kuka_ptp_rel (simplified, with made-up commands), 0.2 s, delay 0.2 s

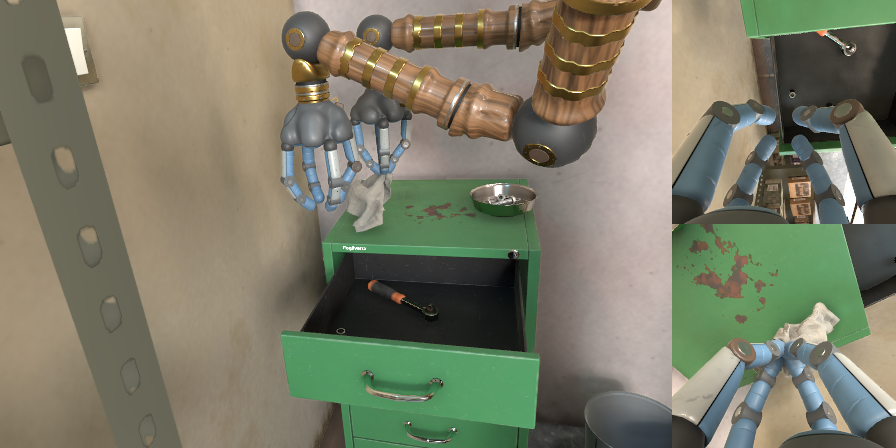R joints -3 61 -62 53 50 -92 -19, 786 103 980, 1 -1 -100, 39 92 0, 3, tips 0 -10 179, 7 1 178, 0 13 179, -13 0 179. L joints -42 38 69 106 -39 -115 49, 631 314 995, 0 0 -100, 0 -100 0, 36, tips 0 28 179, 27 0 179, 0 -28 179, -28 0 179. Torso joints 502. Camera -195 620 1297, 86 -34 -38, -40 -91 -10

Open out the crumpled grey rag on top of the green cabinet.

R: PTP_REL {A1 0.20, A2 2.42, A3 1.46, A4 0.34, A5 0.83, A6 -2.73, A7 -0.92}
R: GRIP(0.0)
L: GRIP(36.0)
